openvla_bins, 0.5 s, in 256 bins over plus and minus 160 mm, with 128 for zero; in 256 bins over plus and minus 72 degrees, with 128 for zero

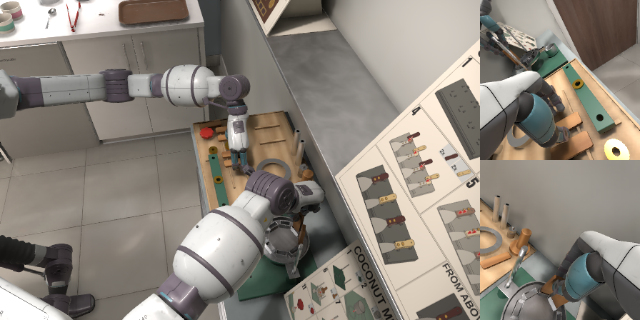R 165 146 1017, 4 61 79, 89 -39 26, 0, tips 22 44 153, 25 69 155, 9 55 80. L -14 0 1297, -1 65 76, -22 -74 63, 34, tips 21 -31 154, 30 -85 154, 5 -85 155. Base. Camera 1027, 2 -65 -76

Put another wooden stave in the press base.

128 135 137 128 128 128 0 128 128 128 128 128 128 128 128 128 131 138 121 128 128 128 73 128 128 128 128 128 128 128 128 128 128 128 128
